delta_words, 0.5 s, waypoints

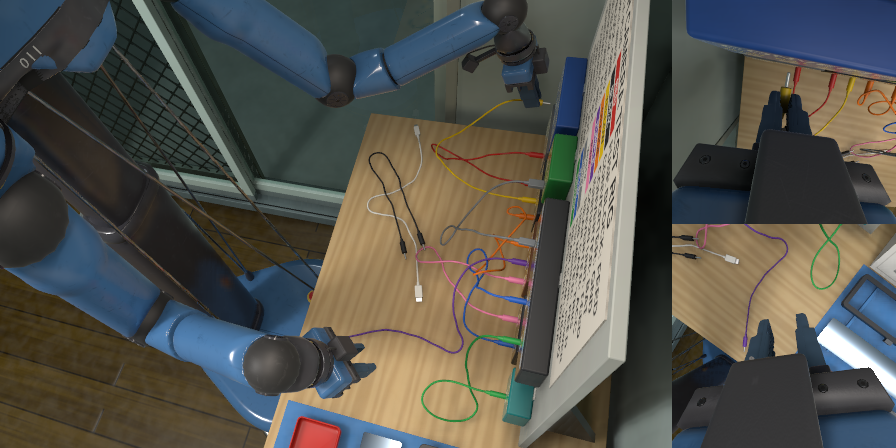R -107 913 237, 42 88 23, 49 0 -87, 28. L 246 917 746, 32 94 -9, -28 0 -96, 10. Base. Camera 1156, -14 87 47, 99 16 0

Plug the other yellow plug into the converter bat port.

R left 1 L right 8 up 1 near 2 tipaway 0 close 10 B500500500
